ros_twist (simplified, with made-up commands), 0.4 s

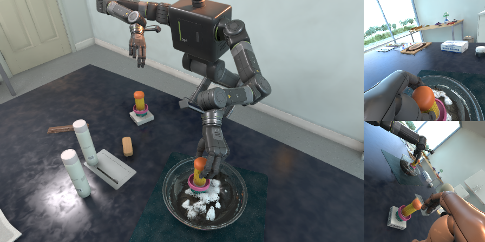R 405 -67 202, 38 17 -91, 53 76 37, 62, tips 15 8 124, 24 85 125, 6 86 125, -10 40 66, -21 39 60. L 699 506 161, 46 -2 -89, -46 -86 -21, 31, tips 16 -21 124, 24 -67 125, 7 -67 125, -10 -43 56, -22 -41 51. Base. Camera 1103 757 765, -59 -48 -65, -64 77 1

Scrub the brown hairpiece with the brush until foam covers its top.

right_twist: {linear: {x: -0.001, y: 0.002, z: 0.001}, angular: {x: 0.00, y: 0.00, z: 0.00}}
right_gripper: {position: 0.063}
right_thumb: {thumb_x: 0.000, thumb_y: 0.000, thumb_z: 0.000}
right_index: {index_x: 0.000, index_y: 0.000, index_z: 0.000}
right_middle: {middle_x: 0.000, middle_y: 0.000, middle_z: 0.000}
right_ring: {ring_x: 0.000, ring_y: 0.000, ring_z: 0.000}
right_little: {little_x: 0.000, little_y: 0.000, little_z: 0.000}
left_twist: {linear: {x: 0.004, y: 0.084, z: -0.001}, angular: {x: 0.00, y: 0.00, z: 0.00}}
left_gripper: {position: 0.016}
left_thumb: {thumb_x: 0.000, thumb_y: 0.000, thumb_z: 0.000}
left_index: {index_x: 0.000, index_y: 0.000, index_z: 0.000}
left_middle: {middle_x: 0.000, middle_y: 0.000, middle_z: 0.000}
left_ring: {ring_x: 0.000, ring_y: 0.000, ring_z: 0.000}
left_little: {little_x: 0.000, little_y: 0.000, little_z: 0.000}
cmd_vel: {linear: {x: 0.000, y: 0.000}, angular: {z: 0.000}}
